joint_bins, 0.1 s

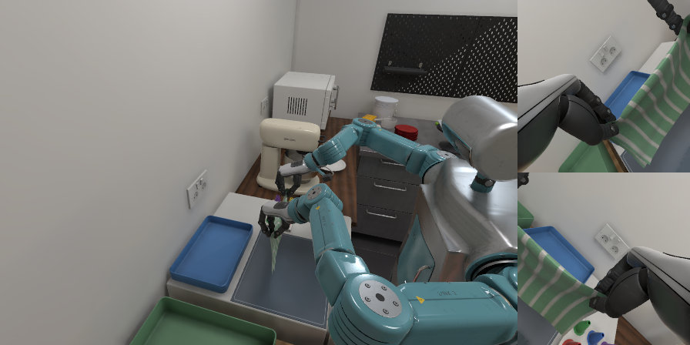R joints 101 46 -86 119 49 -76 72, 545 -151 223, 21 2 -98, 97 8 21, 0, tips 15 28 124, 20 42 123, 4 43 124. L joints 109 31 -95 112 53 -68 73, 545 52 223, 20 -5 -98, -94 28 -20, 0, tips 16 -27 124, 21 -42 122, 4 -43 123. Torso joints 303. Base. Camera 432 638 776, 21 -83 -51, -97 -26 2

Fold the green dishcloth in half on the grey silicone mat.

128 128 128 128 128 128 128 0 128 128 128 128 128 128 128 128 128 128 128 128 128 128 128 128 0 128 128 128 128 128 128 128 128 128 128 129 129 126
